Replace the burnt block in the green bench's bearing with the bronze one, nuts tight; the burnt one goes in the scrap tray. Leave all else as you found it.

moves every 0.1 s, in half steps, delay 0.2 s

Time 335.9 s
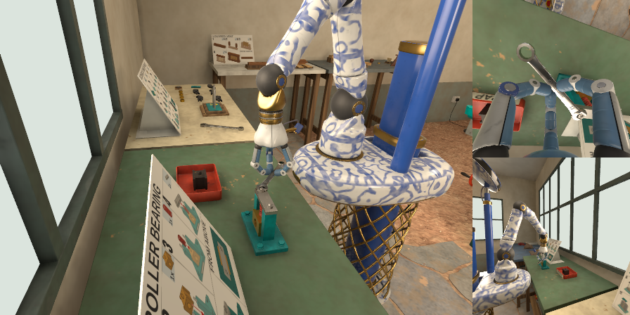C527 R526600422505600494488494401007t500491633i518508633m494502633e570485466

R528498482500530498500
R520498485500518498500
hold
R511500492500502500500
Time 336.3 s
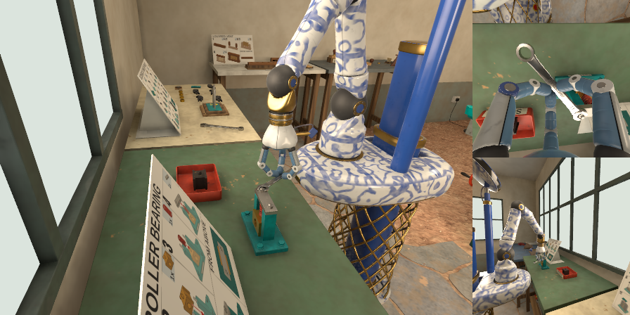C527 R530600419504600492465494407007t500491633i518508634m494503633e573484465

hold
hold
R523498479500526500500
R536498465500548500500
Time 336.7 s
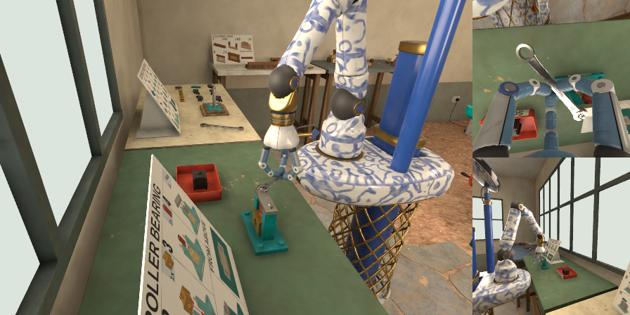C527 R531600419504600492464494407007t500491633i518508633m494503633e573484465

R535498459500550500500
R527500464500540500500
R517500474500524500500
R512498482
